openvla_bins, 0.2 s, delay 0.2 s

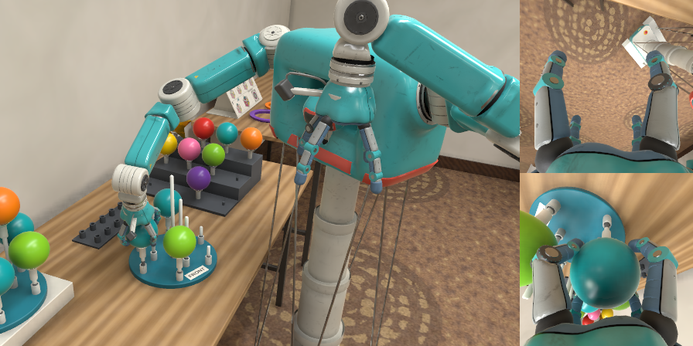R -322 160 1270, -7 67 74, -73 -54 42, 81, tips 0 -49 123, 47 0 123, 0 45 123, -47 0 123. L 113 -10 687, -7 90 43, -62 -38 68, 126, tips 0 73 123, 73 0 123, 0 -73 123, -73 0 123. Base. Camera 1602, 7 -90 -43

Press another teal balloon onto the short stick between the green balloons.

128 131 129 128 128 128 134 128 128 128 128 128 128 128 128 128 128 128 128 128 128 128 128 128 128 255 128 128 128 128 128 128 128 128 128 128 128 128 128 128 128
